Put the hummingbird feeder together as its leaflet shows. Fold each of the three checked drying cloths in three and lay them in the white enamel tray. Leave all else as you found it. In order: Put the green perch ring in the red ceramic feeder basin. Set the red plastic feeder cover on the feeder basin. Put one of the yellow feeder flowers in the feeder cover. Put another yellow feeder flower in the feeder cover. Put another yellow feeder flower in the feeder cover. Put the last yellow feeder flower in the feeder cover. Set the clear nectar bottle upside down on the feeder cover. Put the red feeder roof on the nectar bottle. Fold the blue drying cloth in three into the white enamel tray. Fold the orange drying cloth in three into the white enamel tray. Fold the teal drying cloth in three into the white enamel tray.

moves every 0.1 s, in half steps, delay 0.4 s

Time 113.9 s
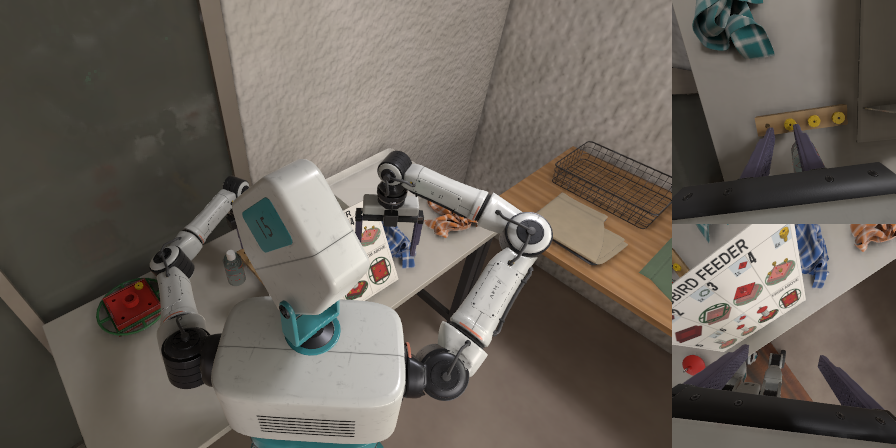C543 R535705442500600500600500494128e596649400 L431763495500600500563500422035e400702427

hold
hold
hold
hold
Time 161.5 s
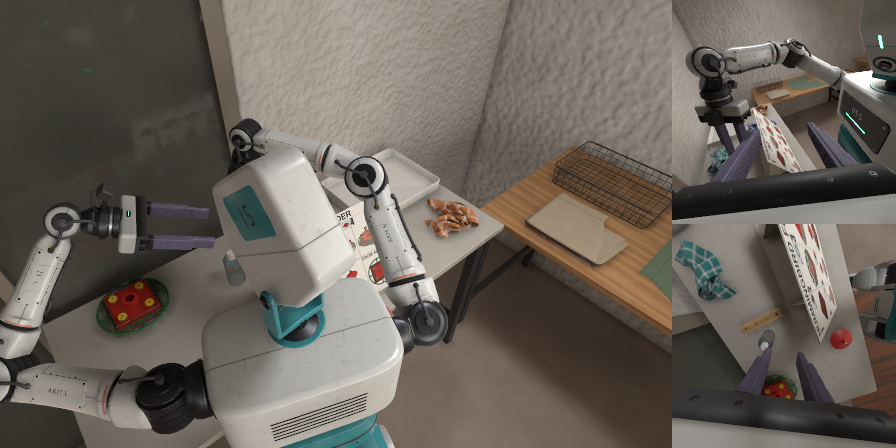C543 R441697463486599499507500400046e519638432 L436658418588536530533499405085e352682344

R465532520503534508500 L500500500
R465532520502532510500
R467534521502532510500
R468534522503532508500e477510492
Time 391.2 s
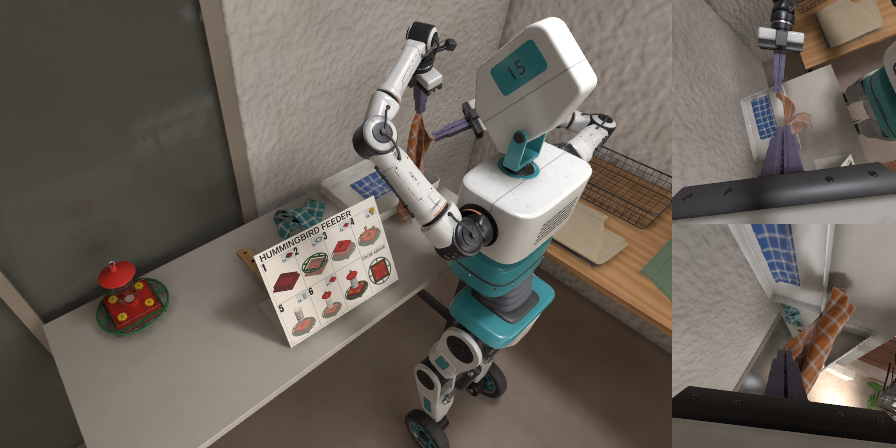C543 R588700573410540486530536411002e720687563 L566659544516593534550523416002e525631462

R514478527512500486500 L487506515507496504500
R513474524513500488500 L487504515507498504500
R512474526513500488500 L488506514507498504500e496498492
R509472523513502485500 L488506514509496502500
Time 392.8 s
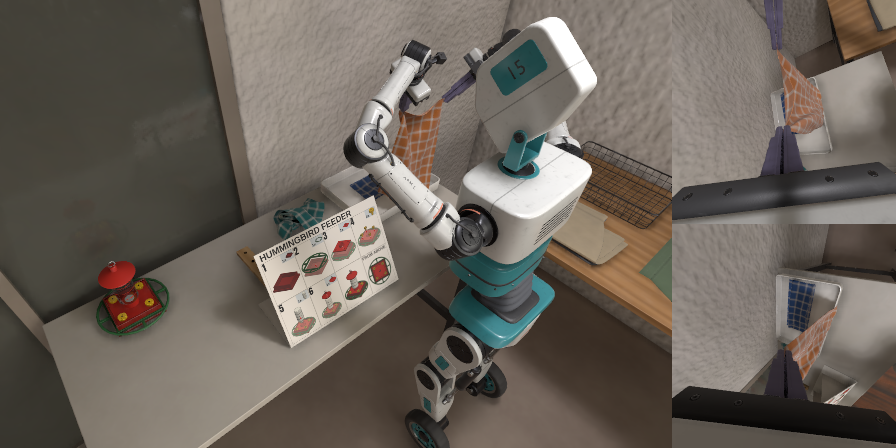C543 R596675592436577509548549427002e688682582 L555664557503583555554545429002e520634458

R502480510508500494500e491472498 L494502508503498503500
R502490504505500497500e500484497
hold
hold
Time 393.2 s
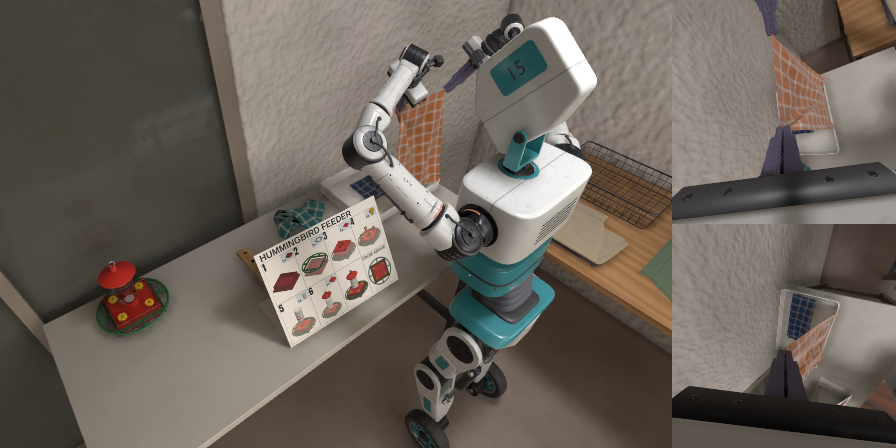C543 R597667596445582516553550431002e682671582 L553665560501581559554549432002e519635458

hold
hold
hold
hold
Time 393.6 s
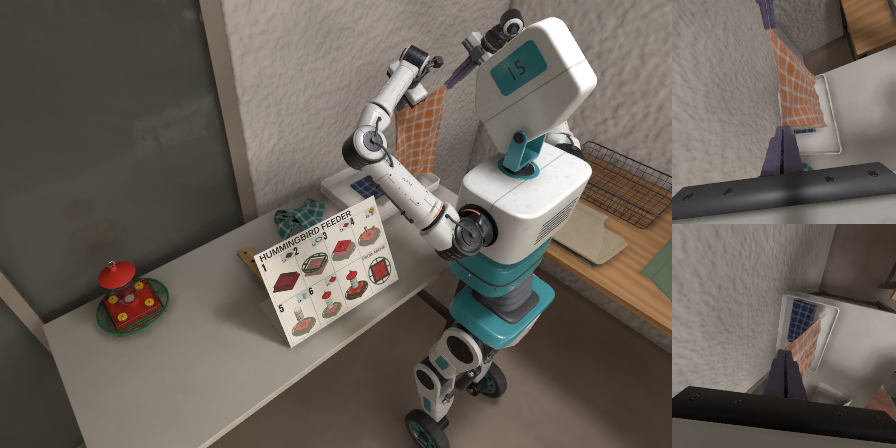C543 R597665597447583519554550433002e681667582 L553665561500581559554550432002e519635458

hold
hold
hold
hold
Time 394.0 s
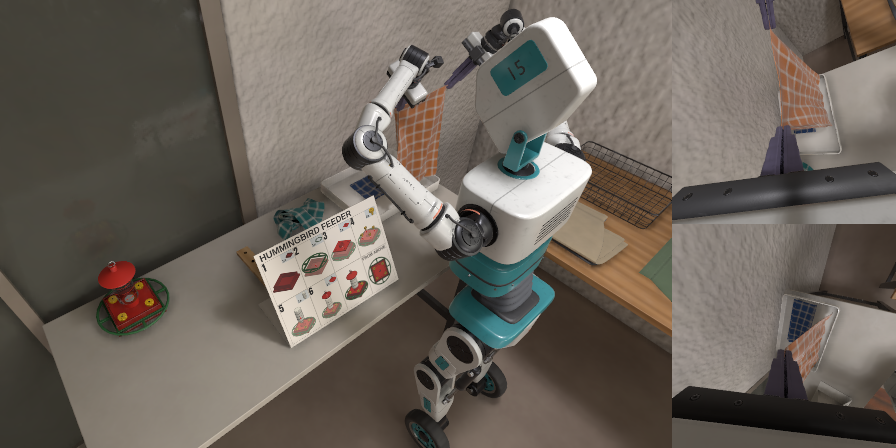C543 R597665597447583519554550433002e681667582 L553665561500581559554550432002e519635458

hold
hold
hold
hold
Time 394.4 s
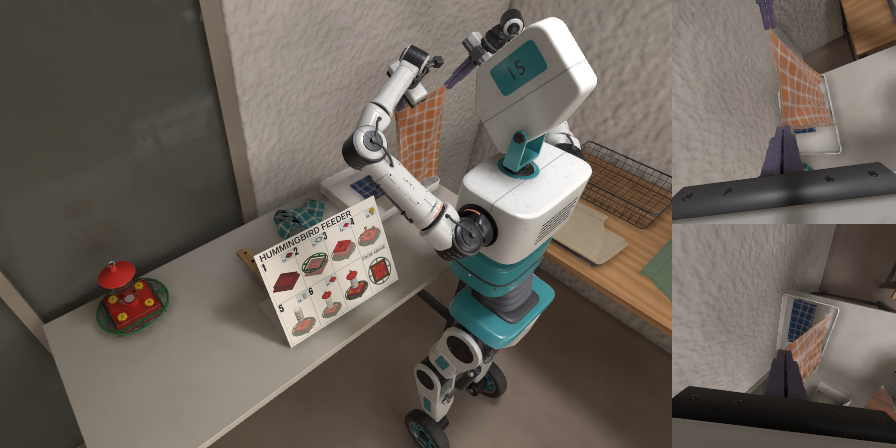C543 R597665597447583519554550433002e681668582 L553665561500581559554550432002e519635458

hold
hold
hold
hold
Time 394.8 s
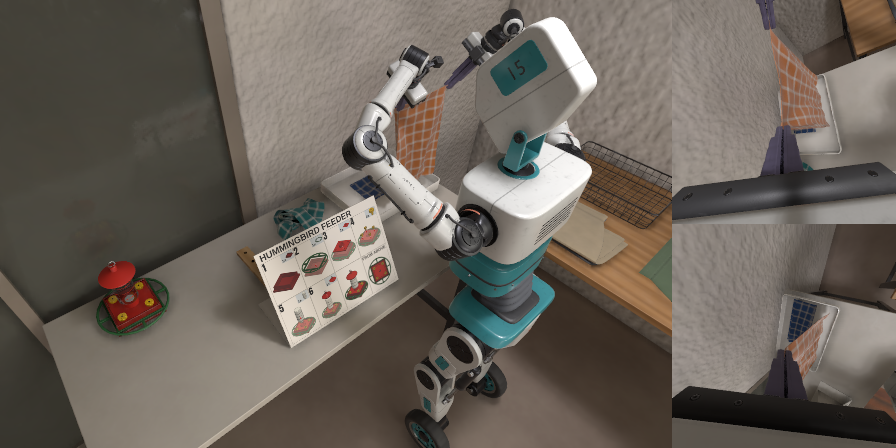C543 R597665597447583519554550433002e681668582 L553665561500581559554550432002e519635458

hold
hold
hold
hold
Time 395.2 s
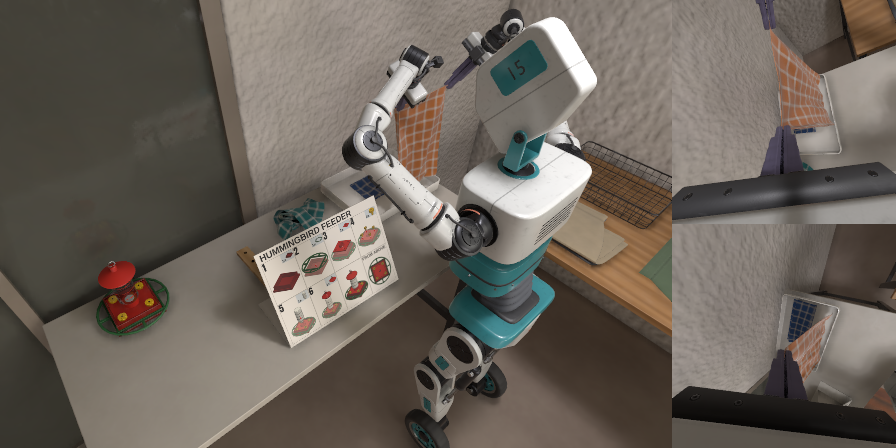C543 R597665597447583519554550433002e681668582 L553665561500581559554550432002e519635458

hold
hold
hold
hold
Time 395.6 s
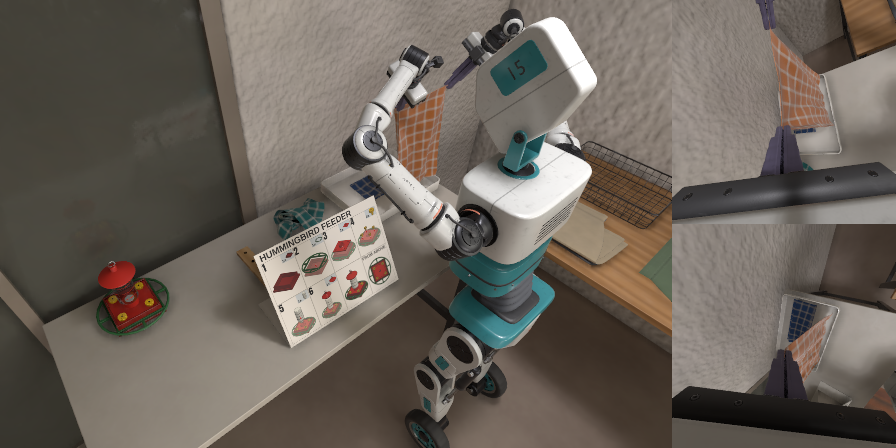C543 R597665597447583519554550433002e681668582 L553665561500581559554550432002e519635458

hold
hold
hold
hold
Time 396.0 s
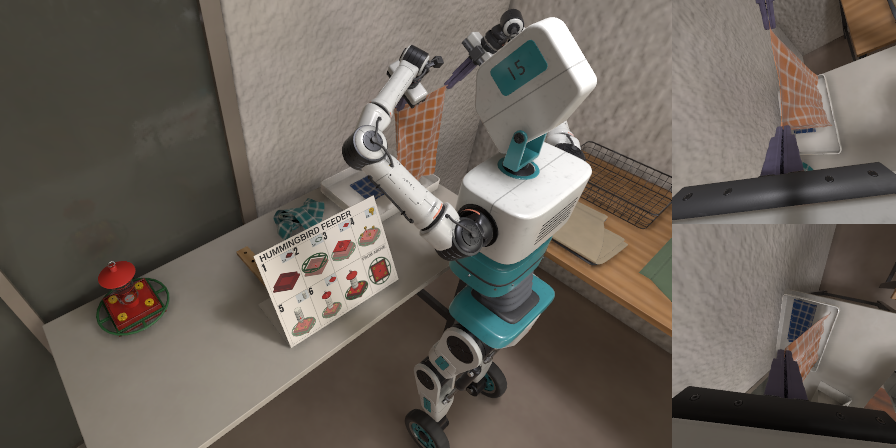C543 R597665597447583519554550433002e681668582 L553665561500581559554550432002e519635458

hold
hold
hold
hold
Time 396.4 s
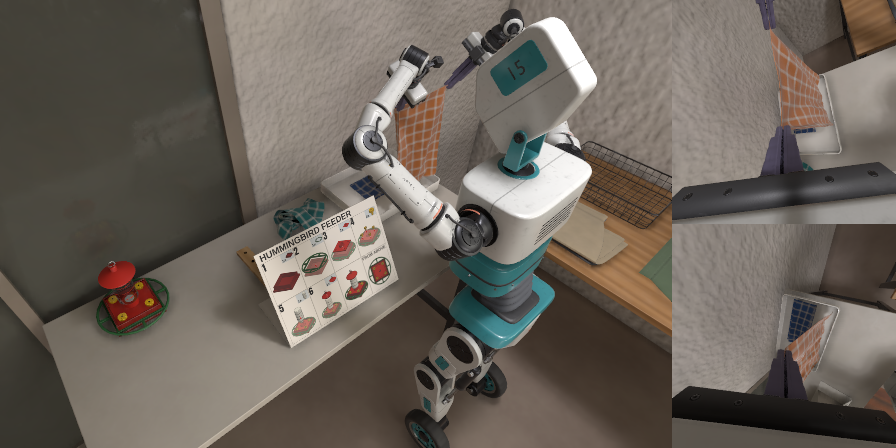C543 R597665597447583519554550433002e681668582 L553665561500581559554550432002e519635458

L500500500502502501500
L500500500500506506500
L500500500501514511500
L500500500500522516500
L500500500500528521500
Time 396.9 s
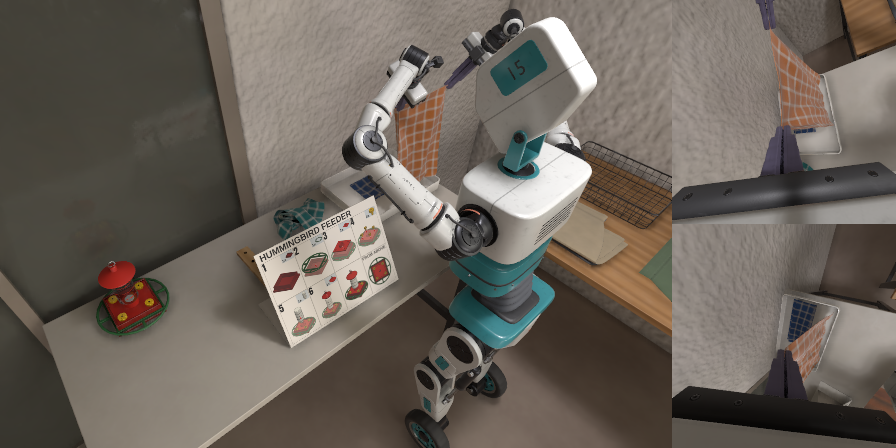C543 R597665597447583519554550433002e681668582 L553665561500581559554550432002e519635458

L500500500499534526500
L500500500500542531500
L500500500500546534500
L500500500500550537500
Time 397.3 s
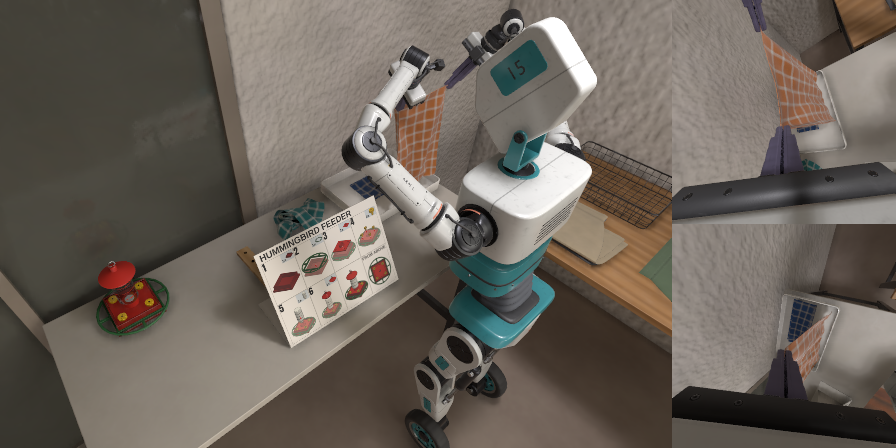C543 R597665597447583519554550433002e681668582 L553666561500580560543554428002e518636458

L500500500499554541500e499502502
L500500500499556544500
L500500500499558544500
L500500500499560544500
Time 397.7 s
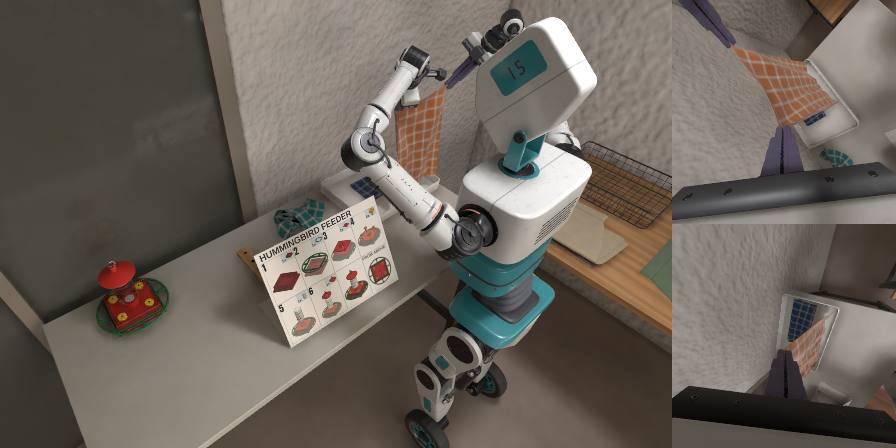C543 R597665597447583519554550433002e681668582 L553665561500580560507560420002e518637459

L500500500499560544500
L500500500499558544500
L500500500499556541500
L500500500499552538500
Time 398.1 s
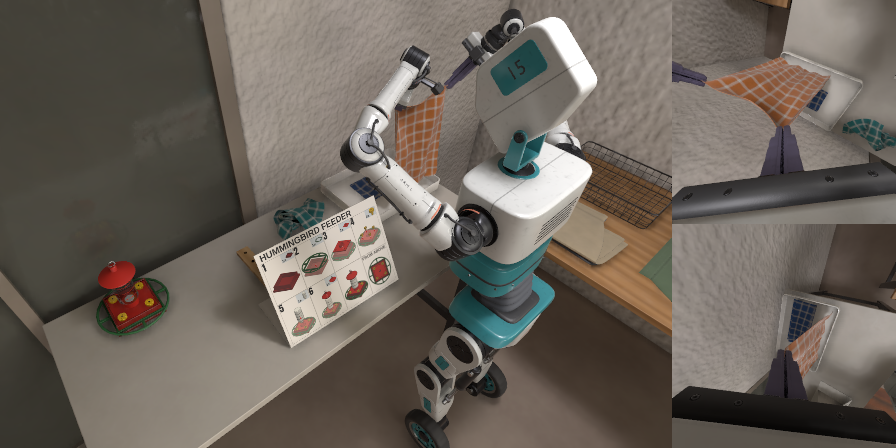C543 R597665597447583519554550433002e681667582 L553666561500580560456553428002e517638460

L500500500500548537500e502500501
L500500500500544534500
L500500500500538528500
L500500500499530523500
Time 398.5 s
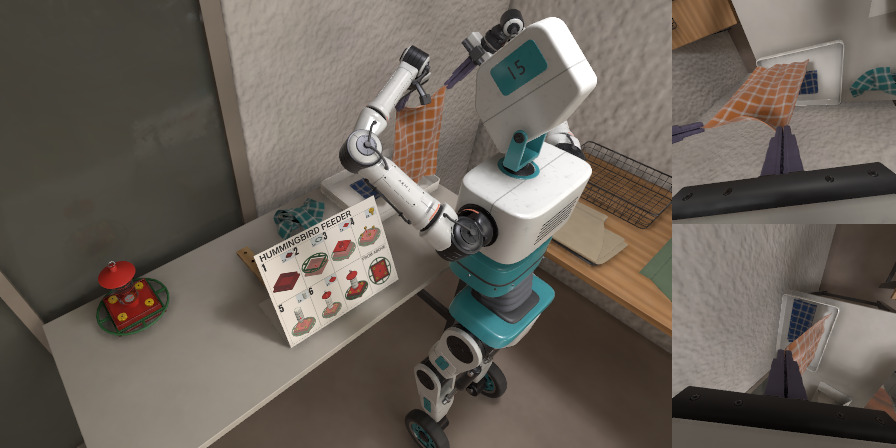C543 R597665597447583519554550433002e681667582 L553665561500580560416532457002e517640461

L500500500500524518500
L500500500500518513500
L500500500499510507500
L500500500500504503500
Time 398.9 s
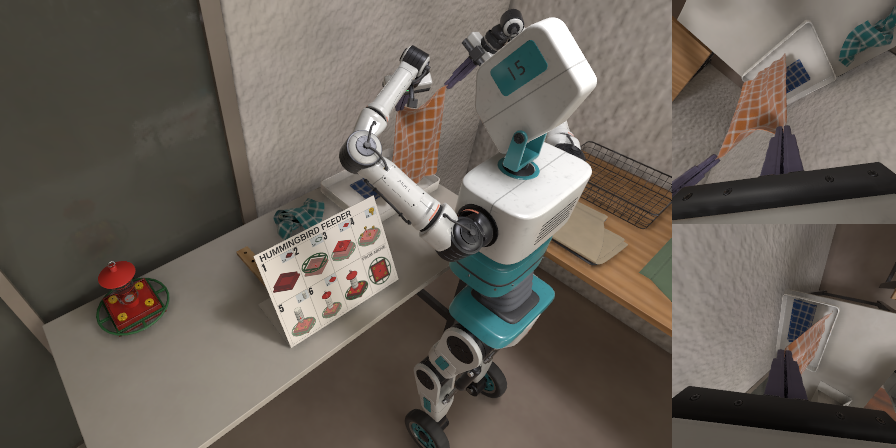C543 R597665597447583519554550433002e681668582 L553665561500580560401509488002e517640461

hold
hold
hold
hold
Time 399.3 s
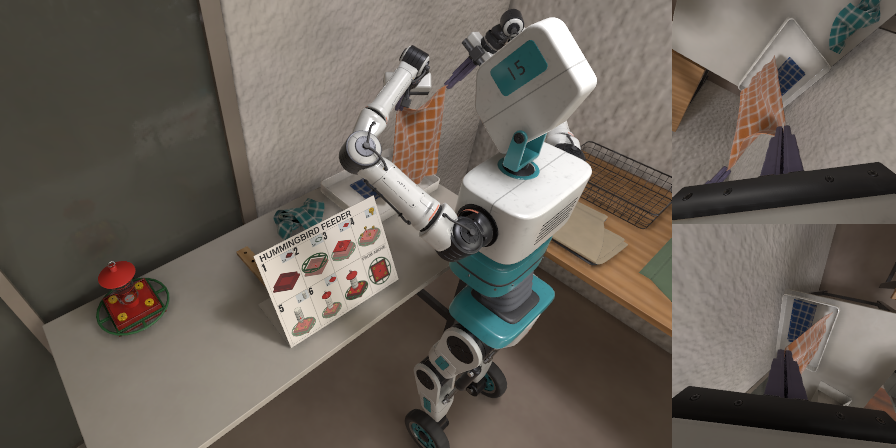C543 R597665597447583519554550433002e681668582 L553666561500580559400499502002e516641462

hold
hold
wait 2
R496500505 L496500505
R491502511e501492498 L492500509500500503500
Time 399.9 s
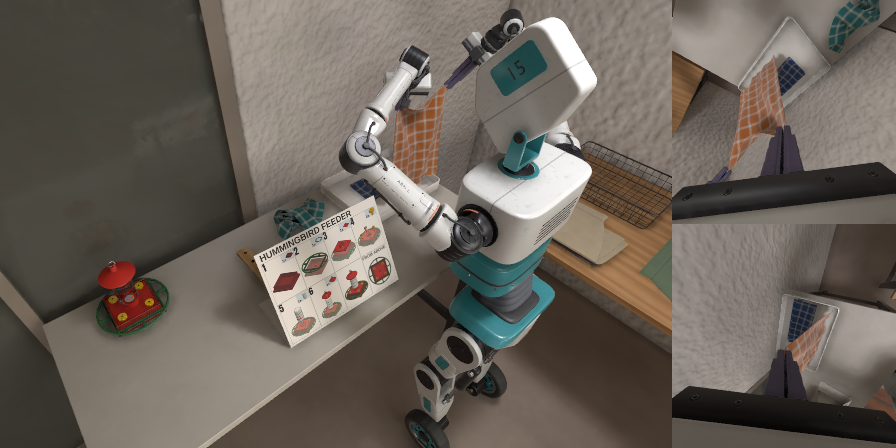C543 R597665597447583519554550433002e681668582 L553666561500580560400498502002e516641461

R486502517502500501500e504492498 L486500514
R486502520503500503500e504494498 L483500517502498504500
R482502524505500504500 L478500520503496503500
R478502529505500504500 L474500525503494505500
R475504529503500503500 L471500528503494505500
R475504529503500503500 L471500528502496504500
